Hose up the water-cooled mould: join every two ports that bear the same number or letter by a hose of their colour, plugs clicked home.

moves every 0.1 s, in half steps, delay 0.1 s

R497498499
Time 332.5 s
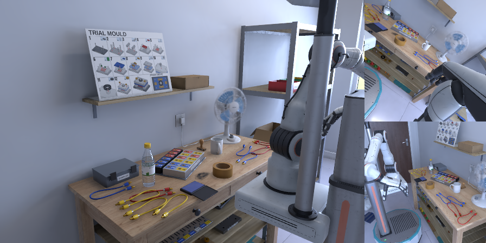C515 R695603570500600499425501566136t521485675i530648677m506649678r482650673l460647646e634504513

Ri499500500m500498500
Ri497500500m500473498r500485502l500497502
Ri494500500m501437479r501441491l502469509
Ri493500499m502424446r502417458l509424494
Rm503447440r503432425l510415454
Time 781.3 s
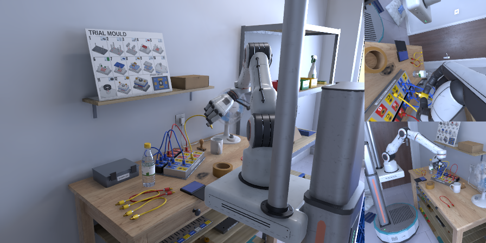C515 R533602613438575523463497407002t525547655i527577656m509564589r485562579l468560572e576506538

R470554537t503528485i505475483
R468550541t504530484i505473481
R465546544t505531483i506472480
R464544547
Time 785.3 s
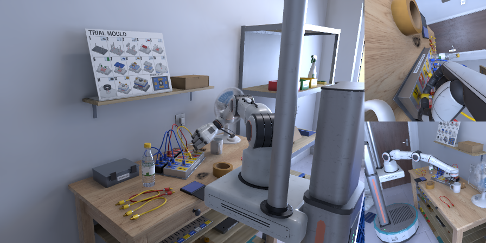C515 R517648641437575522461494408001t523549654i526578656m509564589r485561579l468559572e569562562

hold
hold
hold
hold
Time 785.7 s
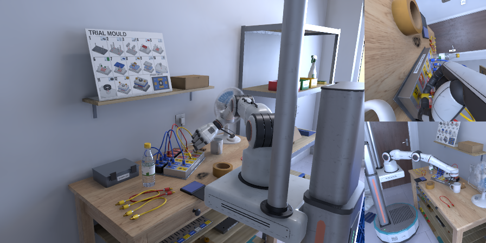C515 R517648641437575522461494408001t523549654i526578656m509564589r485561579l468559572e569562562

hold
hold
hold
hold
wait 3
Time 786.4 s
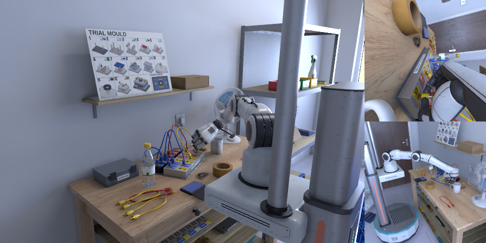C515 R517648641437575522461494408001t523549654i526578656m509564589r485561579l468559572e569562562

hold
R504500498
R504502500497500499500
R503506501496500500500
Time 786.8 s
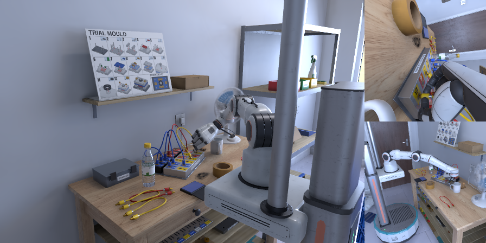C515 R517648641437575522461494408001t523549654i526578656m509564589r485561579l468559572e569563562

R504510500
R506516499
R507522501
R509524500
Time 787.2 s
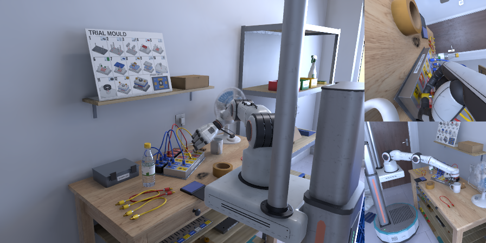C515 R517649641437575520461492408000t522549654i526578656m509564589r485561579l468559572e569568562

R509528500
R510526501
R509526500
hold
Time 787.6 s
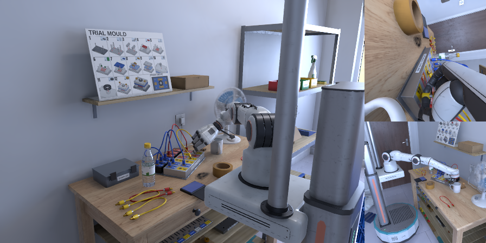C515 R517651642437575521461492408000t522551653i526580656m509564589r485561579l468559572e569572562

hold
R508522498
R507516496
R505510497
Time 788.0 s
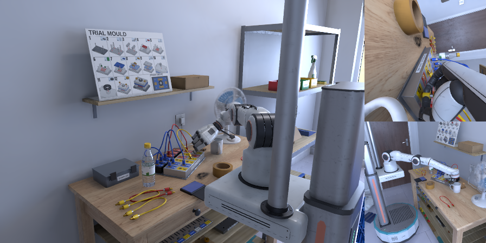C515 R517651642437575521461492408000t521552653i526581656m509564589r485561579l468559572e569572562

R504504498
R504498498
R504496498
R504494498
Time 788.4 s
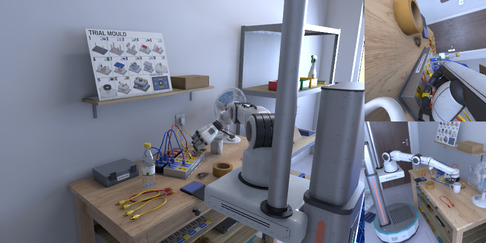C515 R517650642438576520461492408000t522551653i526580656m509564589r485561579l468559572e569571562

hold
R504494500
hold
hold
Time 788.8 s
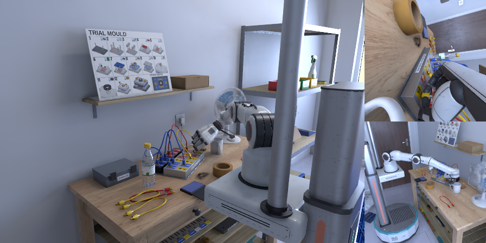C515 R517650641437575520461492408000t522551654i526580657m509564589r485561579l468559572e569570562

Rt506529483
Rt505521489i505477486m500499504r500499502l501499502
Rt503505497i501496495m500497510r500499506l501498504
Rt502493500i499509499m499499510r501497512l501497510
Rt502491501i499511500m499500506r501498508l501498506
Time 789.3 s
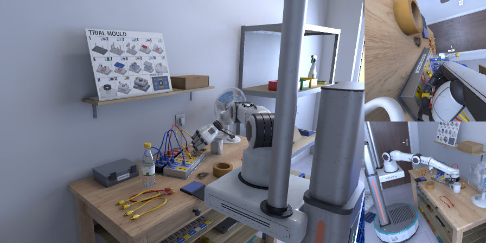C515 R517650642437575520461492408000t523550654i526581656m510561596r485560583l469557575e569570562

Rt501490502i499511501m500500505r500499505
R498500496t500496501i499505501m500500505r500500506l501500502
Ri499500500r500500507
Rt500501500i500498500m500501505r500499507l501500502
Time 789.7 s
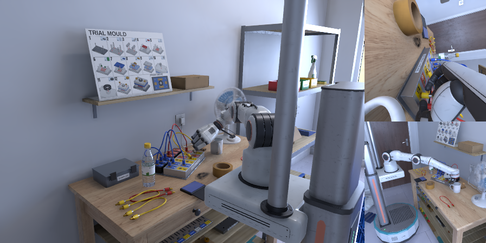C515 R518650642437575520461492408015t524541655i524593657m509561602r486558593l470556582e570570562

Rt500501500m500501505l500500502
R498500496500500500500
R498500496m499501503
hold
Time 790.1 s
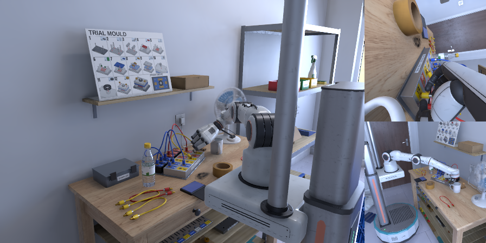C515 R518650642437575520461492408013t525542655i525591657m509562606r486557598l469556584e570570562

R503492496r499499499
R506482494
R511472494r500500499
R517462493m500500499r500500499
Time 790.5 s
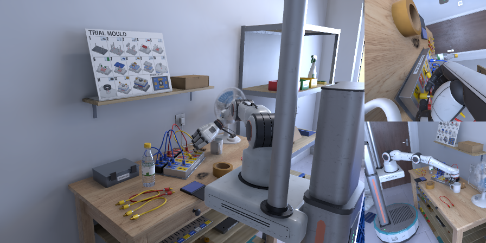C515 R519647641437575520461492408013t525542655i525592657m508562607r485556597l469556584e570567562

R525448491r500501498
R528436489m500500498
R530424488r500501498
R529424486
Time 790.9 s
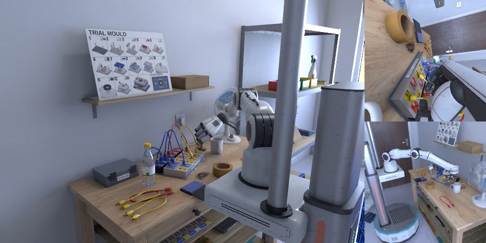C515 R524636640437575521461492408013t525542655i525591657m508562606r485557595l469556584e572554561

R519452489
R506482494
hold
hold
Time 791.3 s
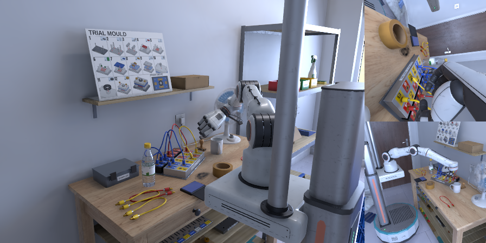C515 R527627639437575520461492408013t525542655i525591657m508562605r486557594l469556584e574545560

hold
hold
hold
R489498483490506490500
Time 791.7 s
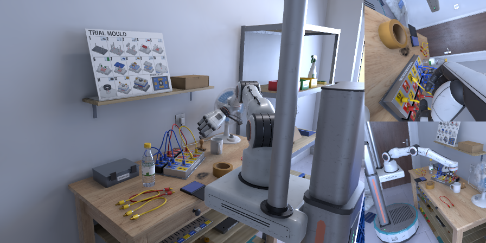C515 R527627639437575520461492408013t525542655i525591657m508562605r486557594l469556584e574546560

R476498470479514479500
R471496464478516476500
R474496464478516476500
R476496465476516477500
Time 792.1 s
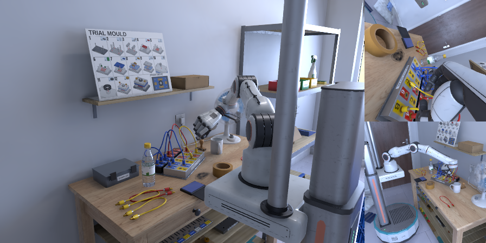C515 R523628633450586514451486414013t525542655i525591657m508562605r486557594l469556584e570540558

R474498464476514477500
R474498464476514477500
R474500464476516477500
R476508465479516478500
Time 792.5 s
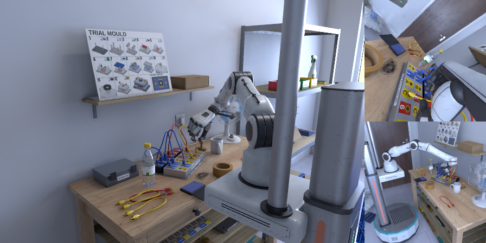C515 R518629625468595502438481424013t525542655i525591657m508562605r486557594l469556584e565535556

R475518468479514479500
R481528474482510485500
R489530483490506490500
R498518492495504496500
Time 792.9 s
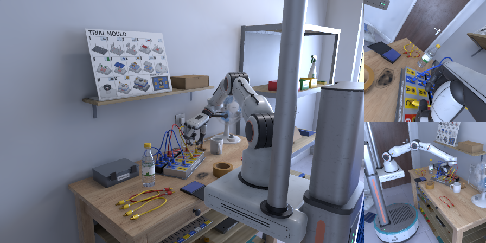C515 R515634619482598491428481433013t525542655i525591657m508562605r486557594l469556584e560536556

R500504496
hold
R499498498
R499502498
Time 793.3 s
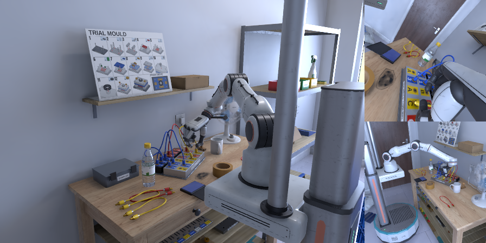C515 R514635618483598490427480434013t525542655i525591657m508562605r486557594l469556584e559537557

R495518498
R491534500
R489542501
R488538502500500500500
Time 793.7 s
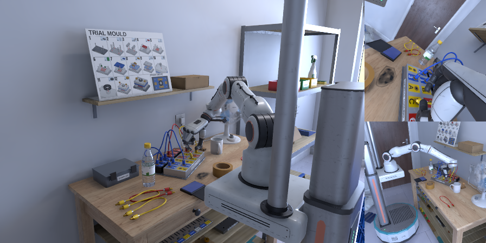C515 R513641618483598489427480434013t525542655i525591657m508562605r486557594l469556584e559541558

R489530504
R489524504
R491516505
R493512504
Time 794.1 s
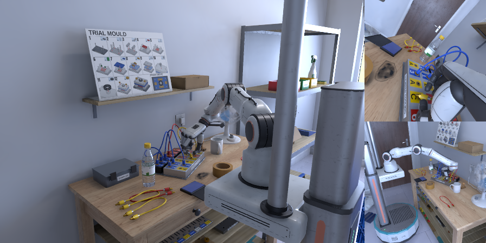C515 R510648620483598489427480434013t525542655i525591657m508562605r486557594l469556584e557548559

hold
R499502498
R501498497
hold
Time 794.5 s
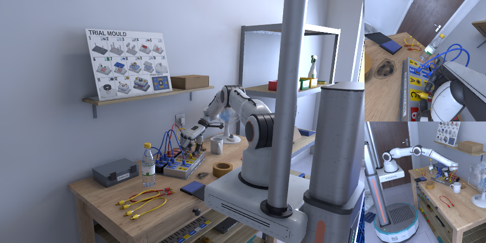C515 R510649620483598489427480434013t525542655i525591657m508562605r486557594l469556584e557551560

R499498498t500503500i500497500
R496504500t500505500i501495500
R491508500i501494500
R495506498t500503500i501494500
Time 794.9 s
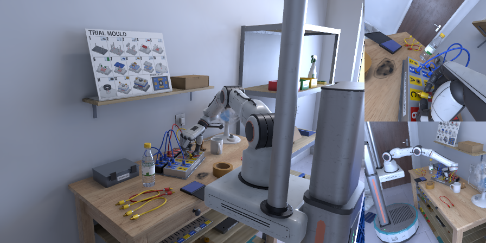C515 R509650621483598489427480434008t525546655i525588657m508562605r486557594l469556584e557551560

Rt500502500i500494500
Rt500502500i500494500
R499498498t500503500i500494500
Rt500502499i501496498
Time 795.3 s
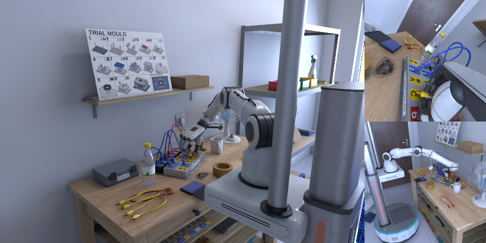C515 R509651621483598489427480434003t525548655i526582658m508562605r486557594l469556584e556552560

Rt500506496i501493495m500500497r500500496l501500498
Rt501511495i502489493m500500495l501501496
Rt501513495i502487494r500500496
Ri502488494m500500495r500500496l501501496
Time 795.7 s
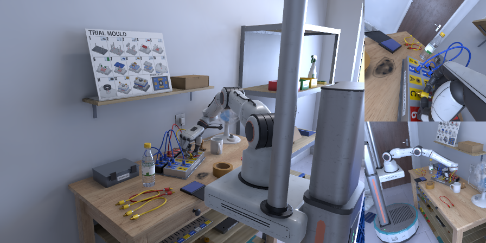C515 R508651621483598489427480434001t524549654i526580656m509562601r486557591l470556581e556553560

Rm500500496r500500496l501501497
R501496497t502515493i503485492m500500496r500501496l501501497
R501484497t503525487i505476485m500500496r500501496l500501497
R503472496501498502500t505531483i507471480m500500496r500501496l500501497
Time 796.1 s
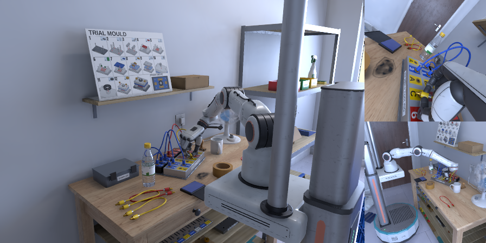C515 R509651621483598489427480434000t524549654i526580657m509562596r486557586l470558577e556552560

R504460495504494503500t505531483m500500496r500501496l500501497
R505450493506492506500m500501496r500501497l500501497
R512436484510488510500i507471480r500502498
R523432476513484516500m500502498r499502498
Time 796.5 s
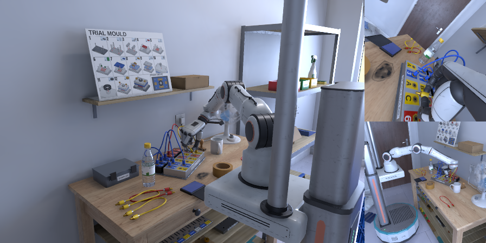C515 R509641620480598492431480430000t524551654i526580657m509563590r486559581l469559573e557546559

R543460470510484522500
R558500468508484527500
R544528485511486528500
R518534504516486525500
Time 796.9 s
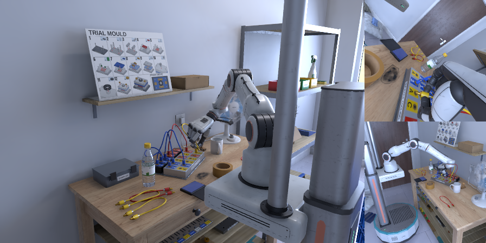C515 R518636615463593498444476421000t524551654i526580657m509564589r485560580l469560572e563532555

R494526517521484518500
R480514525525484516500
R469498531527486515500
R464494529528486514500
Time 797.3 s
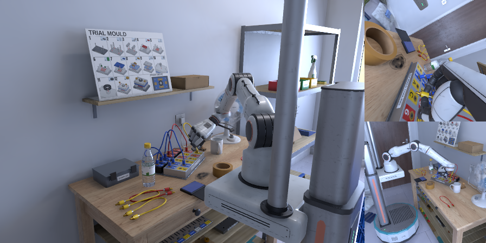C515 R515640620449586508457482411000t524551654i526580657m509564589r485560580l469560572e565537557

R457486530530484513500
R454486525527482512500
R448488517525480512500
R440492503520476512500
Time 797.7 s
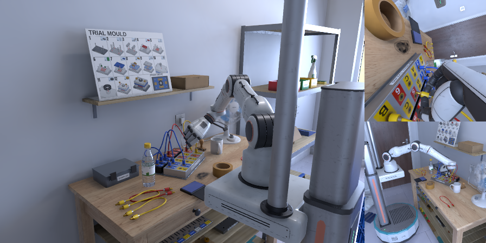C515 R505638627439577517470497405000t524551654i526580657m509564589r485560580l469560572e562539557

R434500479511474512500
R434506459501474511500
R447512449496476505500
R461512453495478503500
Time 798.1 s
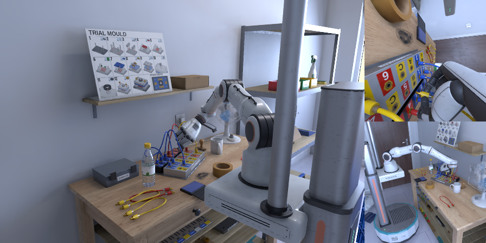C515 R490638621430571508490501401000t524551654i526580657m509564589r485560580l469560572e555544558

R475514459492482502500
R483514466492488502500
R488516475496492500500
R493516483497494499500
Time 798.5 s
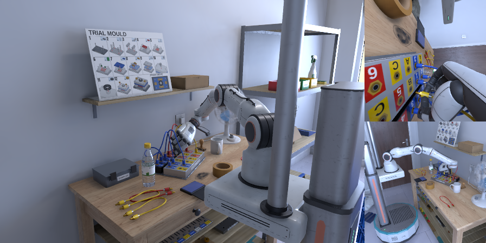C515 R485642613429570496501496400000t524551654i526580657m509564589r485560580l469560572e550549558

hold
R500502496
hold
hold
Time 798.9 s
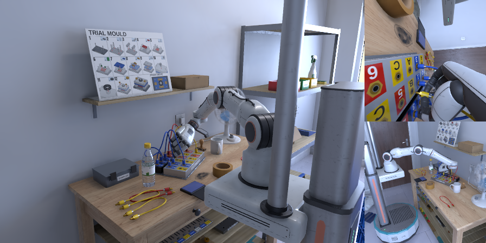C515 R484644612430571494503495400000t524551654i526580657m509564589r485560580l469560572e549552558

hold
R501502497500500500500
R501508497498500501500
R501512497
R503514496
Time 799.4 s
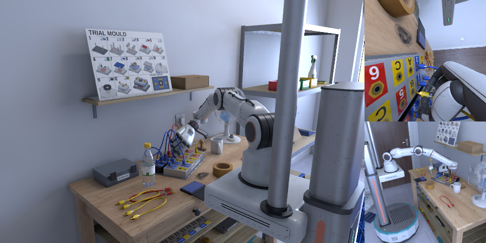C515 R484645611429570493504494400000t524551654i526580657m509564589r485560580l469560572e549553558

R503514496
R503514496
R505508497
R510510497
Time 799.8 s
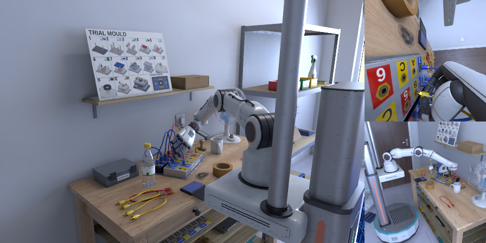C515 R485647612429570493504494400000t524551654i526579657m509564589r485560580l469560572e549555559

R512510498
R515510499
hold
hold
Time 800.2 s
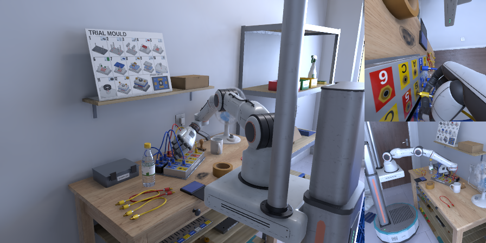C515 R486647611429570494504494400000t523551653i526580657m509564589r485560580l469560572e550555559

hold
R511508499497500499500
R512510500495500498500
R513514502
